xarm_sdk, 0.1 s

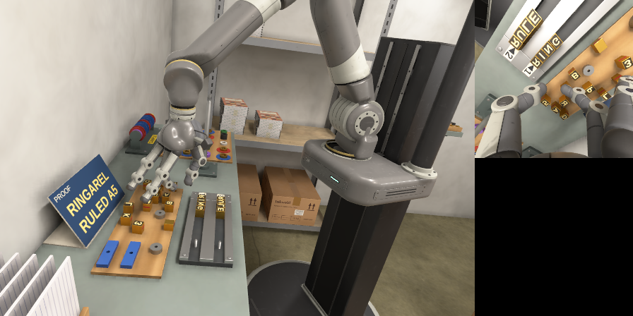R 546 -56 74, -3 0 -100, 93 38 -3, 26, tips 0 -26 176, 30 119 162, 0 23 178, -30 122 159. Base. Camera 726 636 463, -40 -83 -39, -91 38 13
arm.set_servo_cartesian([546.3, -56.1, 73.5, -178.5, -0.3, 112.0])
arm.set_gripper_position(144)
arm.move_thumb(0.0, -25.7, 175.9)
arm.move_index(30.3, 119.1, 161.9)
arm.move_middle(0.0, 23.4, 177.8)
arm.move_ring(-30.3, 122.5, 158.8)
base.move(0.0, 0.0, 0.0)

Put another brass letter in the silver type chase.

arm.set_servo_cartesian([581.0, -98.6, 73.3, -180.4, -0.1, 131.0])
arm.set_gripper_position(143)
arm.move_thumb(0.0, -25.9, 175.8)
arm.move_index(30.3, 123.6, 158.2)
arm.move_middle(0.0, 23.0, 177.7)
arm.move_ring(-30.3, 123.4, 158.1)
base.move(0.1, 0.0, 0.0)
